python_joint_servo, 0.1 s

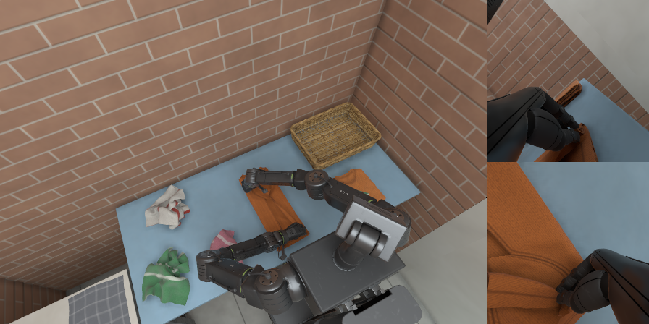R joints 67 -9 -95 39 62 -60 -41, 595 34 31, 32 -58 -75, 7 81 -59, 0, tips 12 34 104, 19 42 105, 2 41 106, -10 38 102, -23 39 92. L joints 50 36 -111 108 45 7 -5, 269 -61 24, 0 -56 -83, 0 83 -56, 0, tips 13 -33 105, 18 -44 106, 3 -41 107, -11 -39 102, -24 -40 92. Torso joints 779. Base. Camera -11 277 1328, 50 -17 -85, -42 -90 -7
right.servo_j([1.174, -0.148, -1.661, 0.678, 1.087, -1.049, -0.721])
right.gripper.move(0.000)
right.move_thumb(0.012, 0.034, 0.104)
right.move_index(0.019, 0.042, 0.105)
right.move_middle(0.002, 0.041, 0.106)
right.move_ring(-0.010, 0.038, 0.102)
right.move_little(-0.023, 0.039, 0.092)
left.servo_j([0.871, 0.629, -1.939, 1.886, 0.790, 0.117, -0.091])
left.gripper.move(0.000)
left.move_thumb(0.013, -0.033, 0.105)
left.move_index(0.018, -0.044, 0.106)
left.move_middle(0.003, -0.041, 0.107)
left.move_ring(-0.011, -0.039, 0.102)
left.move_little(-0.024, -0.040, 0.092)
torso.move(0.779)
base.move(0.000, 0.000, 0.000)

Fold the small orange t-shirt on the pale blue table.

right.servo_j([1.171, -0.122, -1.641, 0.707, 1.099, -1.032, -0.716])
right.move_thumb(0.014, 0.040, 0.099)
right.move_index(0.017, 0.043, 0.103)
right.move_middle(0.003, 0.048, 0.105)
right.move_ring(-0.011, 0.048, 0.103)
right.move_little(-0.025, 0.052, 0.093)
left.servo_j([0.859, 0.637, -1.911, 1.909, 0.793, 0.050, -0.100])
left.move_thumb(0.014, -0.040, 0.100)
left.move_index(0.017, -0.045, 0.104)
left.move_middle(0.003, -0.047, 0.105)
left.move_ring(-0.011, -0.049, 0.103)
left.move_little(-0.025, -0.053, 0.093)
